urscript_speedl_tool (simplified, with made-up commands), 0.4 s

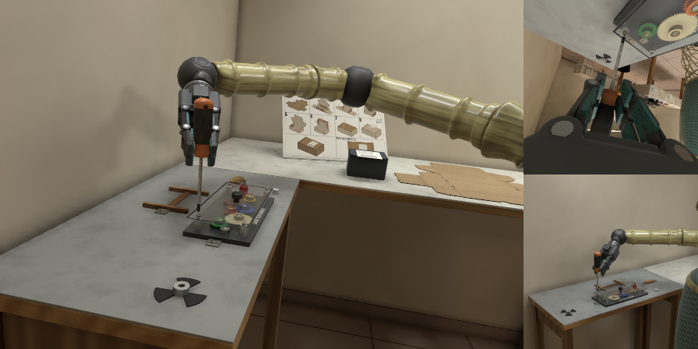R -97 138 680, 18 52 -83, 98 -1 21, 26. Base. Camera 293, 2 25 97, 100 -9 0

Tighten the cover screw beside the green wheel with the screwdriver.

speedl(in_tool([0.006, -0.002, 0.009, -0.10, 0.00, -0.06]), a=5)
rq_move(255)
set_base([0.000, 0.000, 0.000])
